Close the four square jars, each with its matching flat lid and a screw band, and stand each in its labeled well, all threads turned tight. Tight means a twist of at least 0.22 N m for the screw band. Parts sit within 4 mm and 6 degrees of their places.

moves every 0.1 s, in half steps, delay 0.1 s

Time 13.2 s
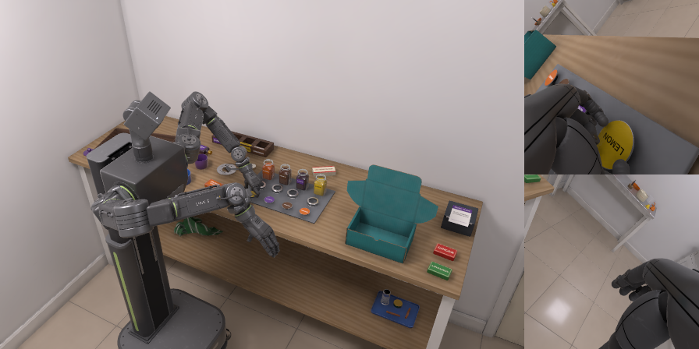C536 R498759511500600500587500450080t513490603i518589604m503590605r489590602l476588586e410709488 L484833667500600500434500575025t513487591i513434591m505464557r492466552l482467547e423738711

L543410501500488500500m500499498r500499498l500499498
L576398504500482500500
L607400504500476500500
L633414504501472498500
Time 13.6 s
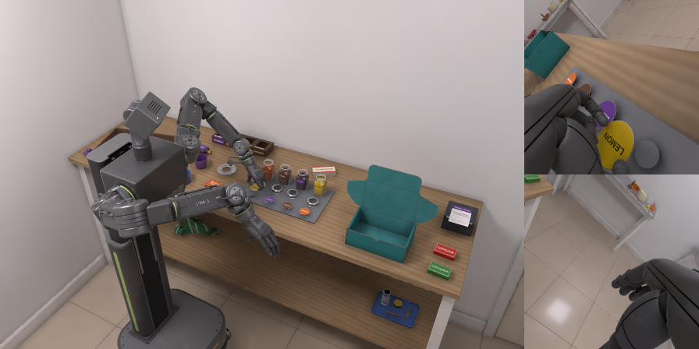C536 R498759511500600500587500450080t513490603i518589604m503590605r489590602l476588586e409709488 L490821668499600500430499571026t513487591i514434591m505463554r492466549l482466544e422732710

L650430505501468498500r500499499l500499500
L658446506499466497500
L664458506499464497500
L666466507499464497500
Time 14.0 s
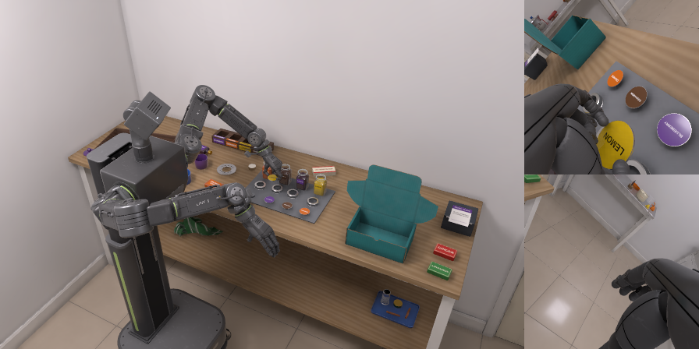C536 R498759511500600500587500450080t513490603i518589604m503590605r489590602l476588586e410709488 L511810669499600501420499559026t513487591i514434591m505463554r492465548l482465544e434730708

L667474505501466498500
L669482506501468498500
L669486506502470496500
L656492507502474496500
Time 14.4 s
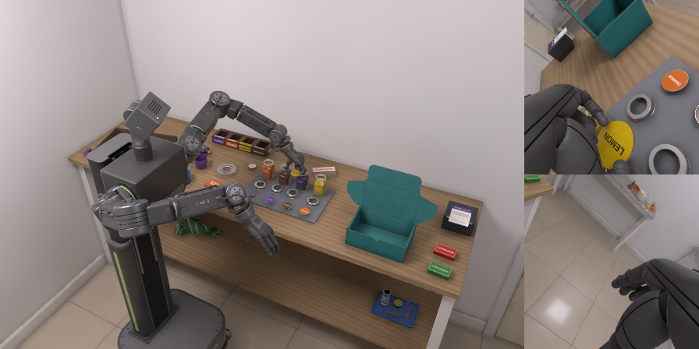C536 R498759511500600500587500450080t513490603i518589604m503590605r489590602l476588586e409709488 L534806670498600500411499546026t513487591i514434591m505463554r492465548l482465544e451737705

L630496507502480496500
L592498504501486498500
L551498502
hold
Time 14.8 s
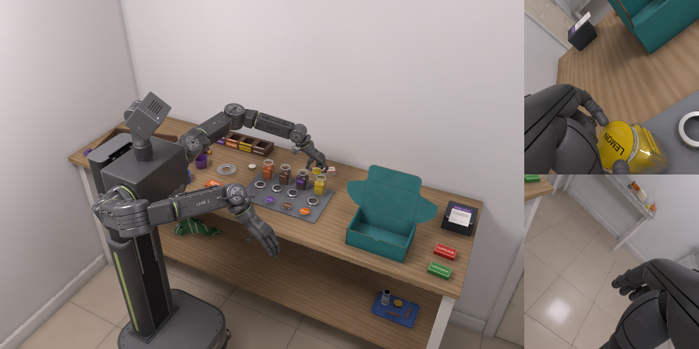C536 R498759511500600500587500450080t513490603i518589604m503590605r489590602l476588586e409709488 L560804671499600500406499533026t513487591i514434591m505463554r492465548l482465544e467748697

hold
L500498500
L498498499501500498500
hold
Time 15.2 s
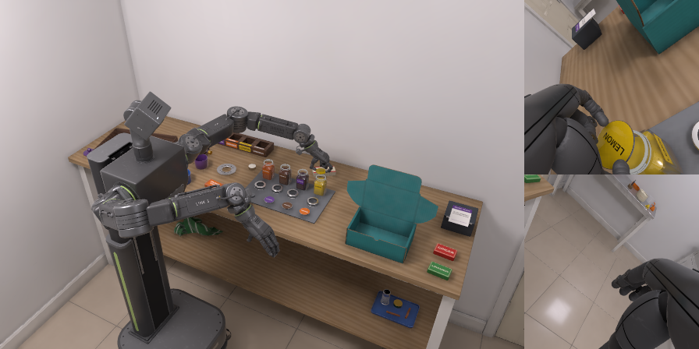C536 R498759511500600500587500450080t513490603i518589604m503590605r489590602l476588586e409709488 L563804671499600500405499532026t513487591i514434591m505463554r492465548l482465544e469749696

L498506499
L500520500
L501532503
L499538502
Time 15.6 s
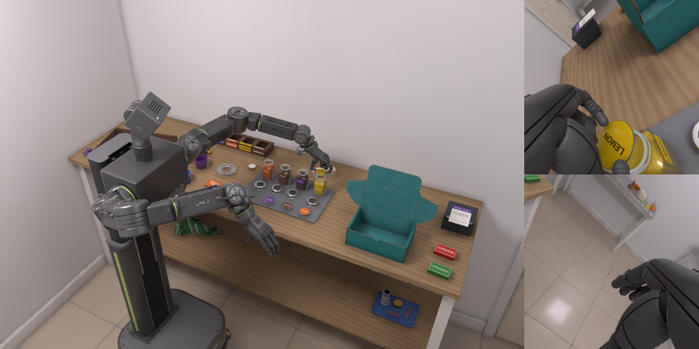C536 R498759511500600500587500450080t513490603i518589604m503590605r489590602l476588586e409709488 L563806671500600500405500532026t513487591i514434591m505463554r492465548l482465544e469749695

L499534502
L498524499
L498516499
L496508498
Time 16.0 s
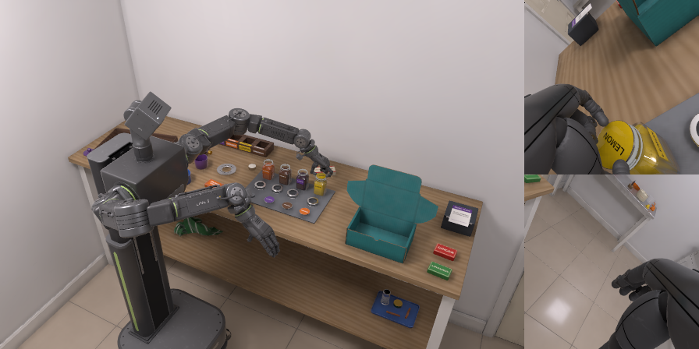C536 R498759511500600500587500450080t513490603i518589604m503590605r489590602l476588586e409709488 L563811671500600500405500532026t513487591i514434591m505463554r492465548l482465544e470751695

L496504498t501498500i500502500
Lt499500500i500501500
Lt499501500i500499500
Lt499502500i500498500
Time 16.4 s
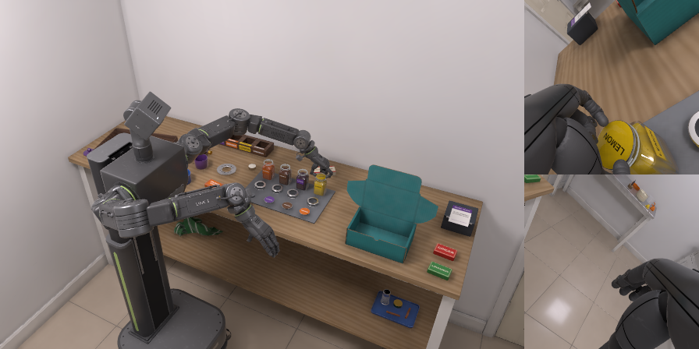C536 R498759511500600500587500450080t513490603i518589604m503590605r489590602l476588586e409709488 L563812671500600500405500532026t513487591i513434591m505463554r492465548l482465544e470751694

Lt500503500i500497500
Lt500503501i499496500
Lt500505503i499495503m500501503r500501502l500500501
Lt501504503m500500505r500501504l500500502
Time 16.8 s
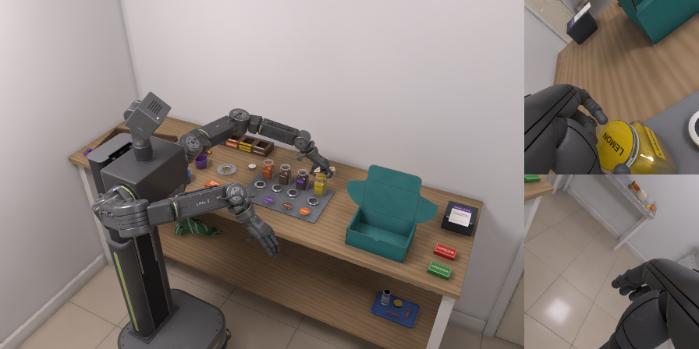C536 R498759511500600500587500450080t513490603i518589604m503590605r489590602l476588586e409709488 L563813671500600500405500532031t513490591i513430592m505463554r492465548l482465544e471751694

Lt500503502m500501506r500501503l500502504
Ll500501503
Lm500500503r500500502
Ll500500501
Ll500500501
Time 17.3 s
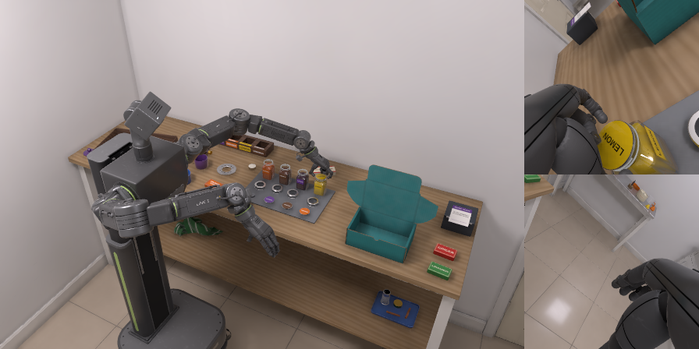C536 R498759511500600500587500450080t513490603i518589604m503590605r489590602l476588586e409709488 L563813671500600500405500532036t513494594i512427594m505464561r492466553l482466548e470751694

Lr500500503l501501502
hold
hold
L494478493
L488458482
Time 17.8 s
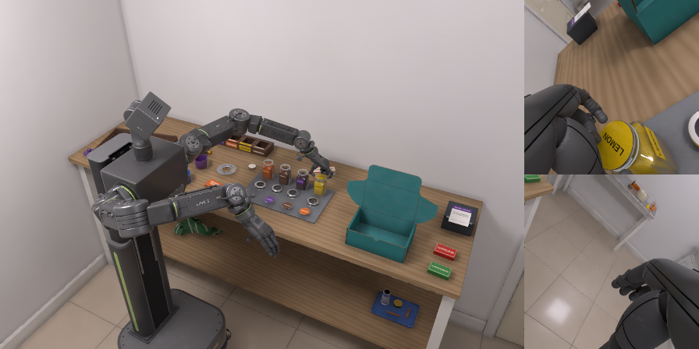C536 R498759511500600500587500450080t513490603i518589604m503590605r489590602l476588586e409709488 L563813671500600500405500532036t512494594i512427594m505463562r492466556l482467550e470751694

L471442455
L453442426i500501500
L439458398t500499499i500501499
L429480381
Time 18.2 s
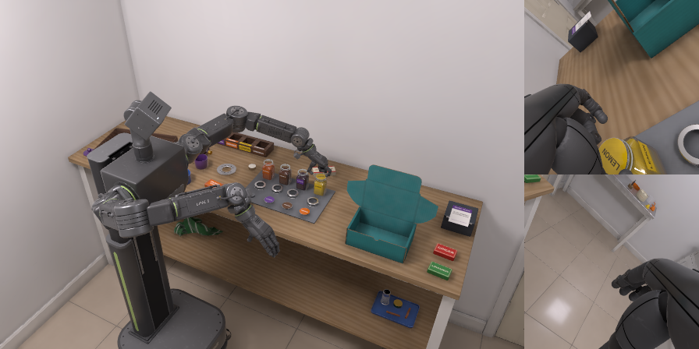C536 R498759511500600500587500450080t513490603i518589604m503590605r489590602l476588586e409709488 L559805664500600500405500532036t512494594i512428594m505463562r492466556l482467550e468749696

L425512373
L426542376
L434574390
L445598409
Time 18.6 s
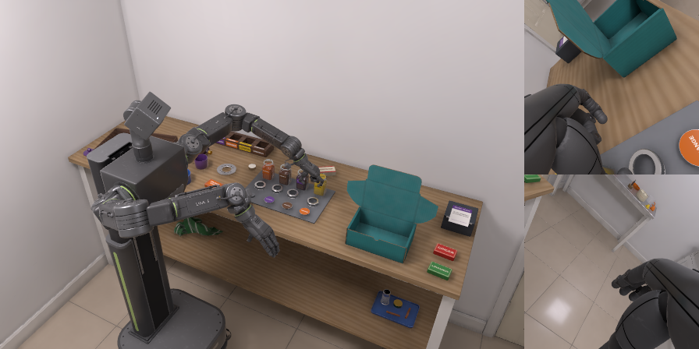C536 R498759511500600500587500450080t513490603i518589604m503590605r489590602l476588586e409709488 L548807645500600501405500532035t513493593i512429593m505463562r492466556l482467550e467748697

L459602437
L474590463
L486560481
L492532492
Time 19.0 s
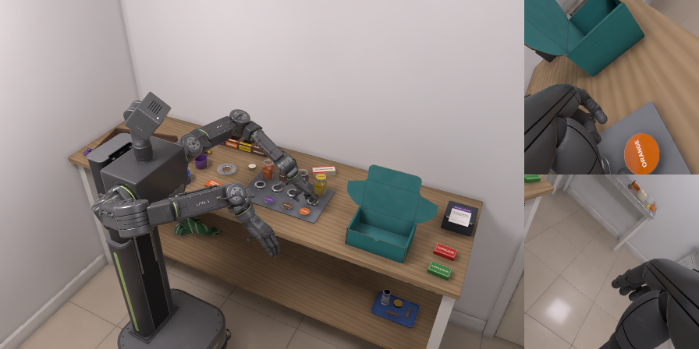C536 R498759511500600500587500450080t513490603i518589604m503590605r489590602l476588586e409709488 L543822636500600500405500532035t513493593i512428593m505463562r492466556l482467550e470753695

hold
hold
hold
hold
L498514499
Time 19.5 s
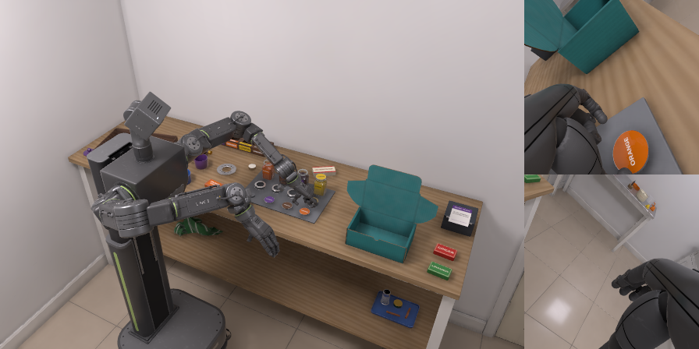C536 R498759511500600500587500450080t513490603i518589604m503590605r489590602l476588586e409709488 L542825635500600500405500532035t513493593i512428593m505463562r492466556l482467550e471754694

L498530499
L498540499e511512489
L498538499e511510489
L498528499
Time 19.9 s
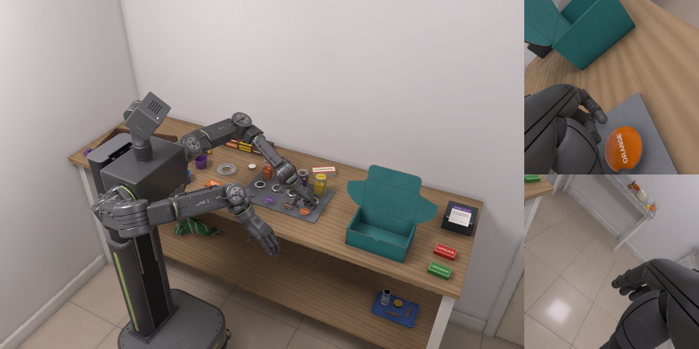C536 R498759511500600500587500450080t513490603i518589604m503590605r489590602l476588586e409709488 L542829635499600500405499532035t513493593i512428593m505463562r492466556l482467550e472756693

L497520501t500498499i500503498
Lt501494498i501505498
L498506499
Li500504500
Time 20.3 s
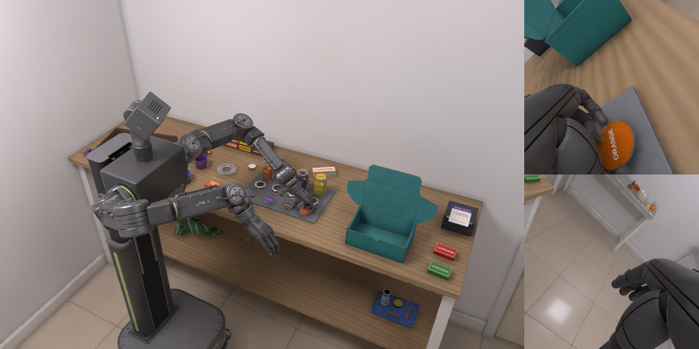C536 R498759511500600500587500450080t513490603i518589604m503590605r489590602l476588586e409709488 L542833635500600500405500532029t513489592i513432592m505463562r492466556l482467550e473756692

Lt500496499i500505500
Lt500500499i500501500
Lt500497499i500502499r500500499l500500499
Lt500496500i501504499m500500497r500500497l500500498
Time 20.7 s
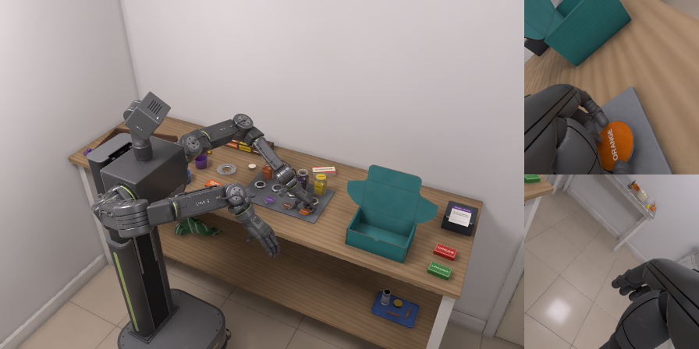C536 R498759511500600500587500450080t513490603i518589604m503590605r489590602l476588586e409709488 L543833635500600500405500532026t513487590i513435592m505463562r492466556l482467550e473757692

hold
Lt500495499r500500498l501500498
Lm500500497r500500498l501500498
L497496501r500500498
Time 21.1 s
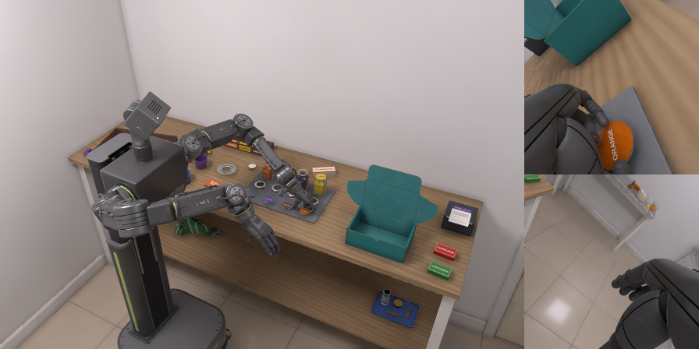C536 R498759511500600500587500450080t513490603i518589604m503590605r489590602l476588586e409709488 L543833635500600500405500532025t513487591i514435591m505463559r492466553l483467548e473757692

L495476502i500505499m500500497r499500498l500500498
L492452510500498500500
L481420529500496500500m500500498r500500498
L467400551500494500500
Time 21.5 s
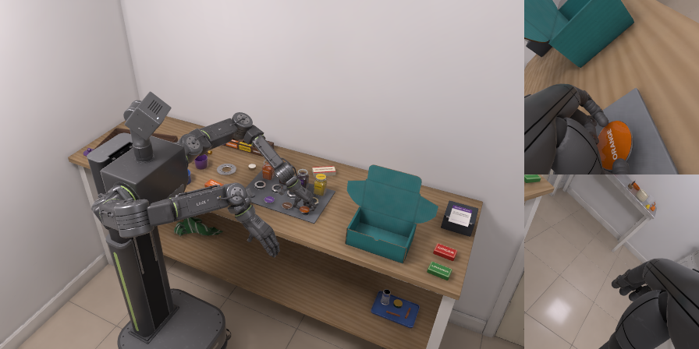C536 R498759511500600500587500450080t513490603i518589604m503590605r489590602l476588586e409709488 L542829636500600500405500531025t513486590i513434592m505463556r491466551l482467546e472755693

L449398580500494500500m500499499r500499498l500499499
L434404605500492500500
L424422624500490500500
L417436634500490500500e383408542
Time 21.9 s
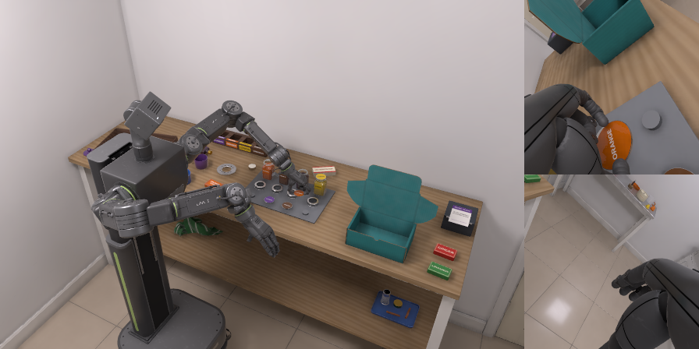C536 R498759511500600500587500450080t513490603i518589604m503590605r489590602l476588586e409709488 L535814648500600500404500528025t513486590i513434592m505462554r492465549l482466544e462745700

L415452640500488500500e378412531
L413462644500488500500e381416519
L413472645499488502500e388418507
L412478647499490502500e399424497
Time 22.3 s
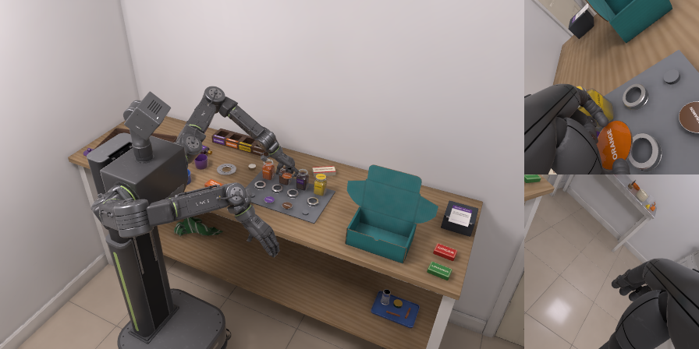C536 R498759511500600500587500450080t513490603i518589604m503590605r489590602l476588586e409709488 L523807670500600500402500522025t513486590i513434592m505462554r492465549l482466544e443730707

L412484647500490500500e403442494
L415486644502490501500e400476499
L425490627e404508505
L438494600500494500500
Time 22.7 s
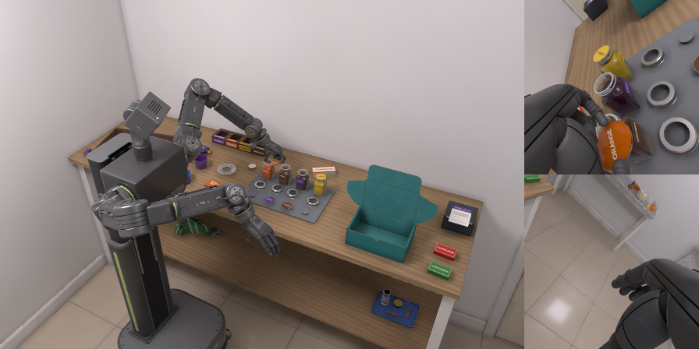C536 R498759511500600500587500450080t513490603i518589604m503590605r489590602l476588586e409709488 L510805693500600500401500517025t513486590i513434592m505462554r492465549l482466544e427720706

L458498563
hold
hold
hold
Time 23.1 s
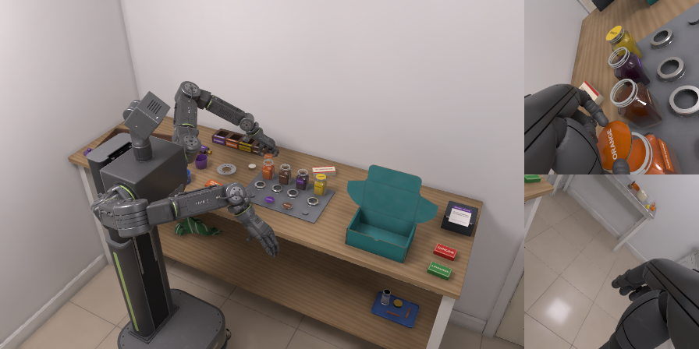C536 R498759511500600500587500450080t513490603i518589604m503590605r489590602l476588586e410709488 L504804703500600499401500515025t513486590i513434592m505462554r492465549l482466544e416724707

hold
hold
L496512498
L494526498
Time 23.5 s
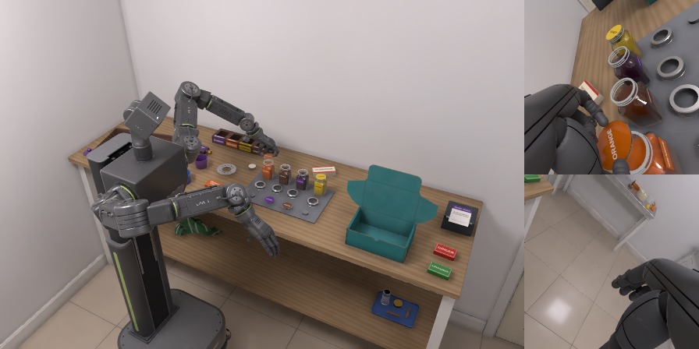C536 R498759511500600500587500450080t513490603i518589604m503590605r489590602l476588586e410709488 L504805703500600500401500515025t513486590i513434592m505462554r492465549l482466544e416724707

L497536497
L496538498
L496530498
L496522500
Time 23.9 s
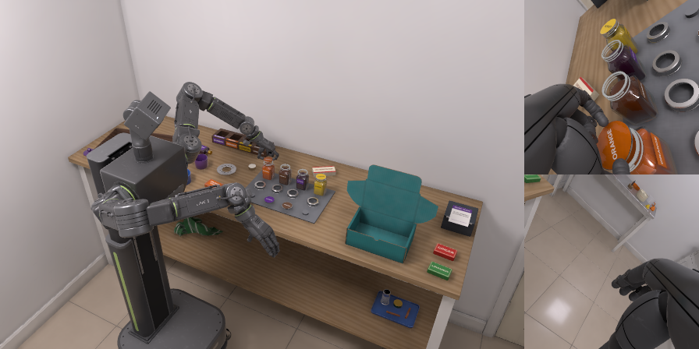C536 R498759511500600500587500450080t513490603i518589604m503590605r489590602l476588586e410709488 L504810703500600500401500515025t513486590i513434592m505462554r492465549l482466544e418725708

L496512498
L498506499t500497500i500504499
Lt500499500i500501500
Lt500501500i500499500
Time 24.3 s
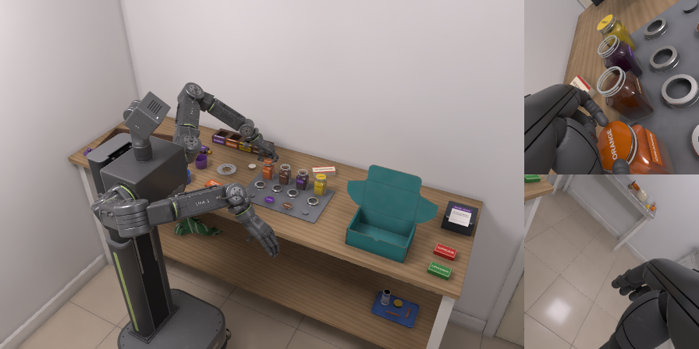C536 R498759511500600500587500450080t513490603i518589604m503590605r489590602l476588586e409709488 L503812703500600500401500515025t513486591i513434592m505462554r492465549l482466544e419726708

Lt500501500i500498500
Lt500502500i500497500
Lt500503501i500497500
Lt500506504i500495504m500501503r500500502l500500501
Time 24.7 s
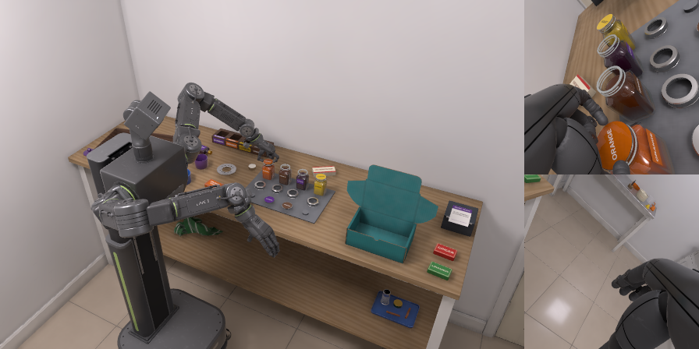C536 R498759511500600500587500450080t513490603i518589604m503590605r489590602l476588586e410709488 L504812703500600500401500515028t513488591i513432592m505462554r492465549l482466544e420726708

Lm500501504l500500503
Lm500501506r500501505
Ll500500503
Lm500500503r500500504
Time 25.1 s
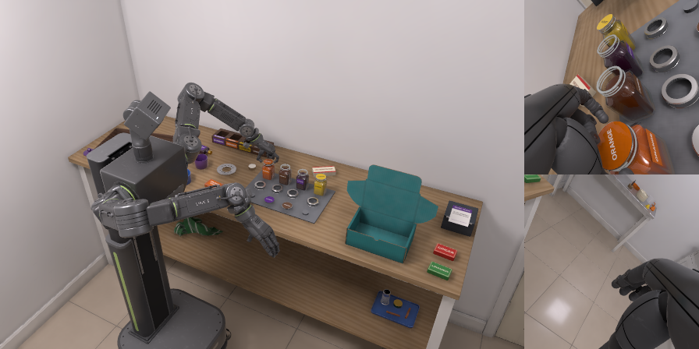C536 R498759511500600500587500450080t513490603i518589604m503590605r489590602l476588586e409709488 L504812703500600500401500515035t513493594i513427595m505464560r492466552l482466547e420726708

Lm500500502r500500502
Li500500499l500500501
hold
Ll501501501
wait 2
L500480489
L506460474
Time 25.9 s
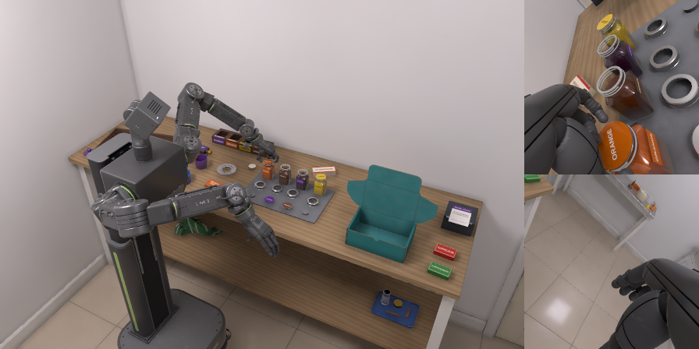C536 R498759511500600500587500450080t513490603i518589604m503590605r489590602l476588586e409709488 L504812703500600500401500515035t513493595i513428595m505464562r492466555l482467550e420726708

L518446442
L530444408t500500499
L541458376t500498500i500504500m500500499e566444478
L548476355t500500498i500501499m500499500e565494495
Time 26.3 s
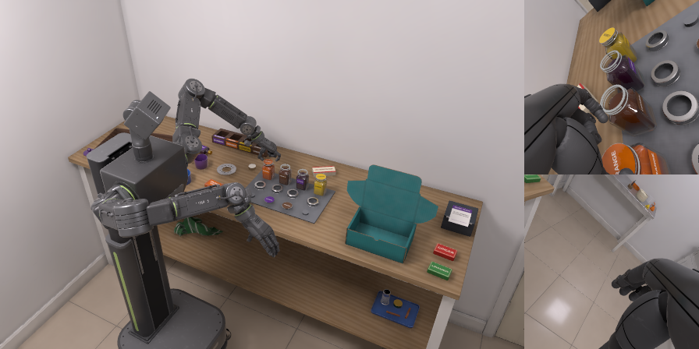C536 R498759511500600500587500450080t513490603i518589604m503590605r489590602l476588586e409709488 L506806697500600500401500515035t513493594i513427595m505464562r492466555l482467550e422719706

L552494346
L552508346m500500501
L552524351
L551542354
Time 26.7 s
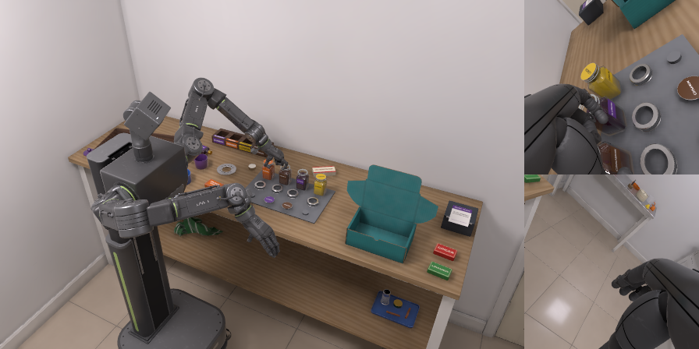C536 R498759511500600500587500450080t513490603i518589604m503590605r489590602l476588586e410709488 L513804674499600500401499515035t513493593i513429594m505463562r492466555l482467550e433721706

L549568364
L541588383
L528596414
L514588447501500498500
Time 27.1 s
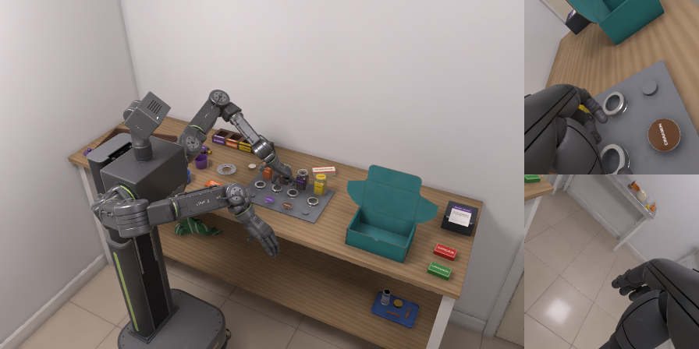C536 R498759511500600500587500450080t513490603i518589604m503590605r489590602l476588586e409709488 L521813653499600500401499515035t513493592i513429594m505463563r492466555l482467550e451736705

L505562474
L498532488
hold
hold
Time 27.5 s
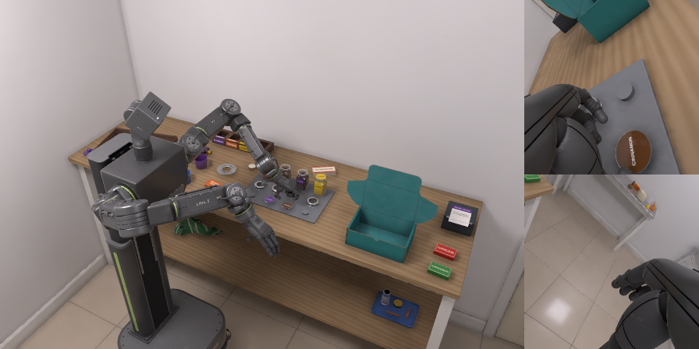C536 R498759511500600500587500450080t513490603i518589604m503590605r489590602l476588586e409709488 L524824646500600500401500515035t513493592i513429594m505463563r492466555l482467550e459744702

hold
hold
L498516499
L500532500
L498540499
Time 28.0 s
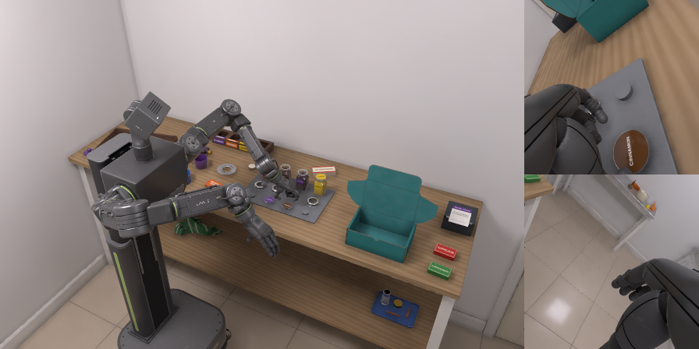C536 R498759511500600500587500450080t513490603i518589604m503590605r489590602l476588586e409709488 L524825646500600500401500515035t513493592i513429594m505463563r492466555l482467550e460744702

L497538501
L497528501
L498520499t500498499i500503498
L498512499t500494498i500505498
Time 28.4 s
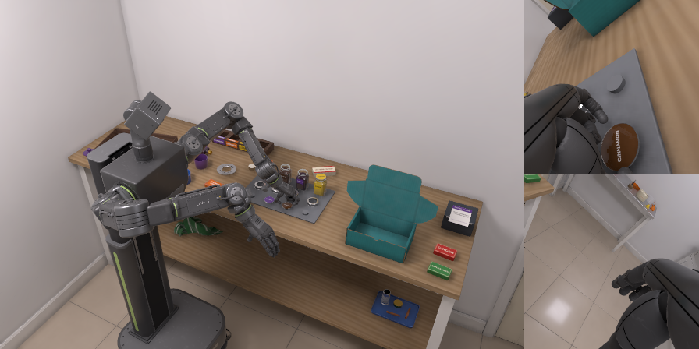C536 R498759511500600500587500450080t513490603i518589604m503590605r489590602l476588586e409709488 L524831646500600500401500515035t513493592i513429594m505463563r492466555l482467550e462746700

L498506499
Li500504499
Lt500495500i500505500
Lt500499500i500501500
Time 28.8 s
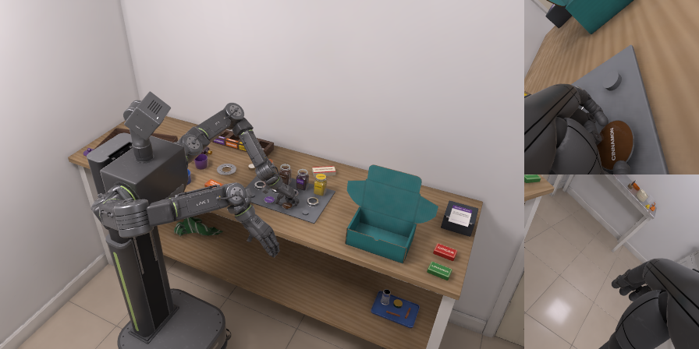C536 R498759511500600500587500450080t513490603i518589604m503590605r489590602l476588586e409709488 L524833646500600500401500515027t513488591i513434591m505463563r492466555l482467550e463747700

Lt500497499i500503499m500500499
Lt500496499i500504499m500500497r500500497l500500498
hold
Lt500496499m500500497l500500498
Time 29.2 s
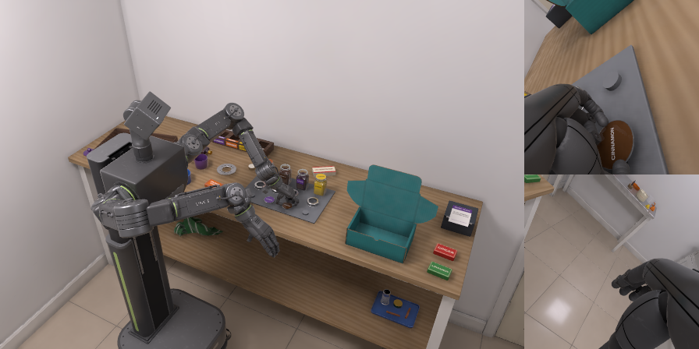C536 R498759511500600500587500450080t513490603i518589604m503590605r489590602l476588586e409709488 L524833646500600500401500515025t513487590i513434591m505463562r492466555l482467549e463747700

Li501505499m500500497r500500498l500500498
L497496501r500500498
L497478503m500500497r500500498l501499498
L497454507500498500500
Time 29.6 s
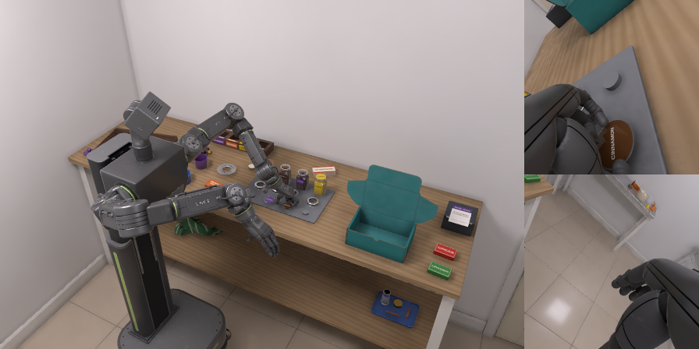C536 R498759511500600500587500450080t513490603i518589604m503590605r489590602l476588586e409709488 L524833646500600500401500515025t513486590i513434591m505463558r492466551l482467546e463747700

L498420521500494500500
L496394540500492500500m500499498r500499498l500499499
L496386572500488500500
L495392600500486500500e417432526
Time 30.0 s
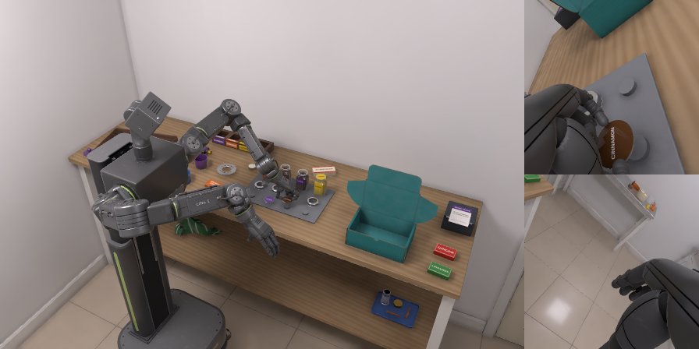C536 R498759511500600500587500450080t513490603i518589604m503590605r489590602l476588586e409709488 L524824649500600500401500513025t513486590i514434591m505463555r492466550l483466545e458742702

L495410626500484500500e413436522
L495430641500484500500
L495450652500486500500i500505499r499499499l500500499
L496466654500486500500
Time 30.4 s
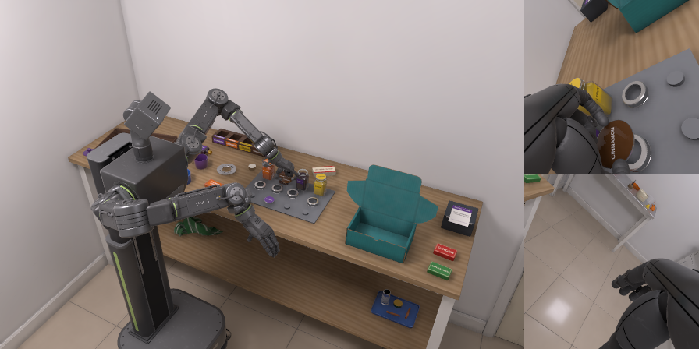C536 R498759511500600500587500450080t513490603i518589604m503590605r489590602l476588586e409709488 L524809666499600500400499505026t513486590i514434591m505462554r492466549l482465544e445732706

L496478637
L496486611501492498500
L496492572
hold
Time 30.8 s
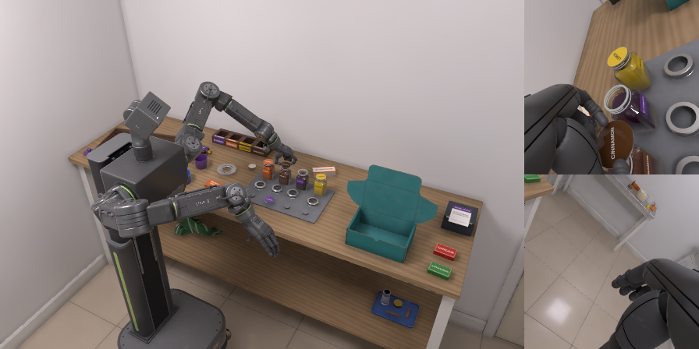C536 R498759511500600500587500450080t513490603i518589604m503590605r489590602l476588586e409709488 L523805688499600500400499499025t513486590i513434592m505462554r491465548l482465544e437724706

hold
L498498504
hold
hold
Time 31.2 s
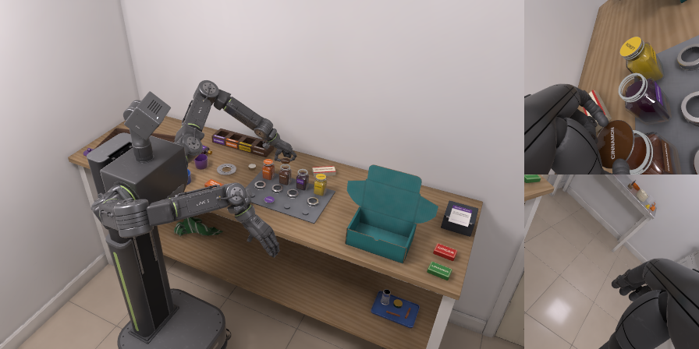C536 R498759511500600500587500450080t513490603i518589604m503590605r489590602l476588586e409709488 L523805692500600500400500498025t513486590i513434592m505462554r491465548l482465544e437723706

L497512501
L497526501
L497536501
L496538498
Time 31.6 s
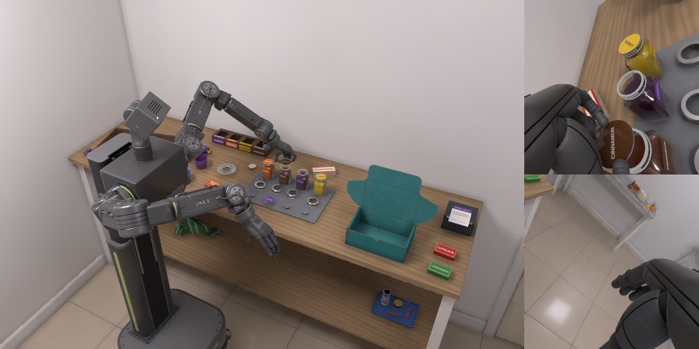C536 R498759511500600500587500450080t513490603i518589604m503590605r489590602l476588586e409709488 L523807693500600500400500498025t513486590i513434592m505462554r491465548l482465544e437724706

L496530498
L496522498
hold
L498506499t500497500i500504499
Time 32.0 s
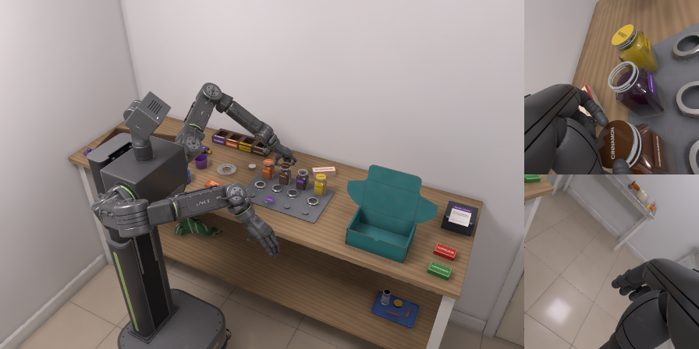C536 R498759511500600500587500450080t513490603i518589604m503590605r489590602l476588586e409709488 L523812693500600500400500498025t513486590i513434592m505462554r491465548l482465544e439726706

Lt500499500i500501500
Lt500501500i500499500
Lt500501500i500498500
Lt500502500i500497500
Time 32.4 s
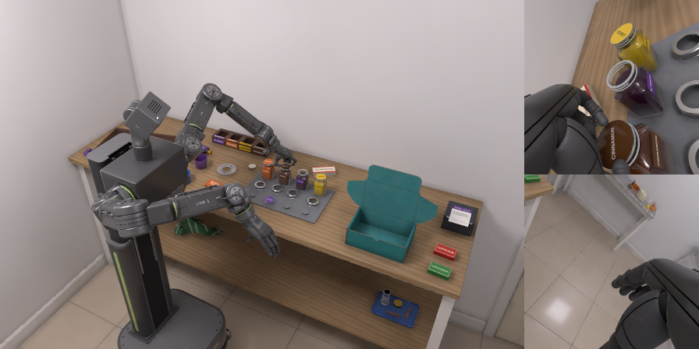C536 R498759511500600500587500450080t513490603i518589604m503590605r489590602l476588586e409709488 L524812693500600500400500498026t513487591i513434591m505462554r491465548l482465544e440726707

Lt500503500i500497500
Lt499506504i499495504m500501503r500500502l500501502
Lt500505503m500500505r500501503l501502503
Li500498502m500500505l500501504
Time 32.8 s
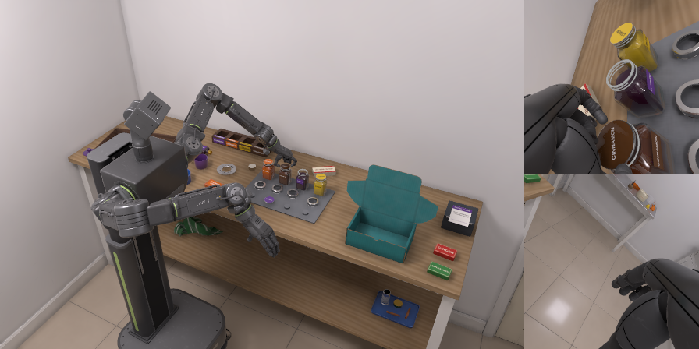C536 R498759511500600500587500450080t513490603i518589604m503590605r489590602l476588586e409709488 L524813693500600500400500498033t513491593i512428594m505463556r491465549l482466545e440727707

Lm500500505r500502503
Lr500502503l500500503
Lt499501500l500500501
Lr500500502l500500501
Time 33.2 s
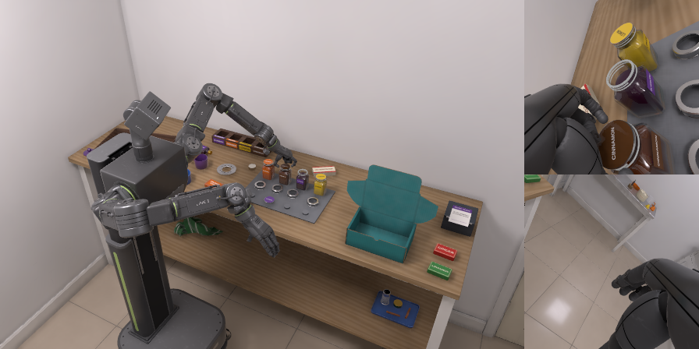C536 R498759511500600500587500450080t513490603i518589604m503590605r489590602l476588586e409709488 L524813693500600500400500498036t513494594i513428595m505463562r491468553l482467549e440727707

Ll501500501
hold
Lr500499501
hold
L496494498
L495478496500502500500
L491460490500504500500
L477452462500510500500
